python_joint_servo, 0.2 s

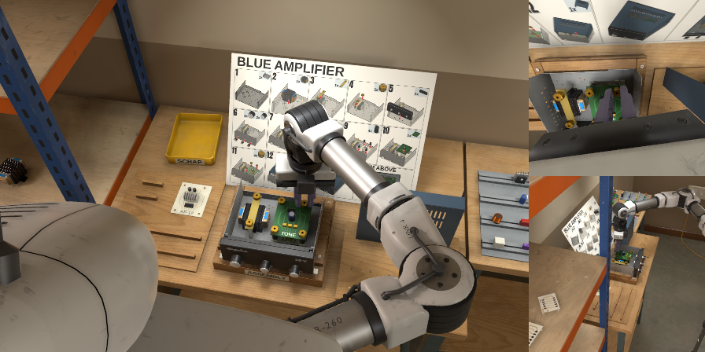R joints 64 95 -93 107 -86 85 -149, 718 -93 88, 0 0 -100, 20 -98 0, 14. Torso joints 673. Base. Camera 75 -190 961, 61 17 -77, 21 -98 -4
arm.servo_j([1.124, 1.665, -1.620, 1.862, -1.494, 1.491, -2.607])
arm.gripper.move(0.014)
torso.move(0.673)
base.move(0.000, 0.000, 0.000)

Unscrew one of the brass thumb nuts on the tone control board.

arm.servo_j([1.124, 1.667, -1.620, 1.861, -1.491, 1.490, -2.580])
arm.gripper.move(0.029)
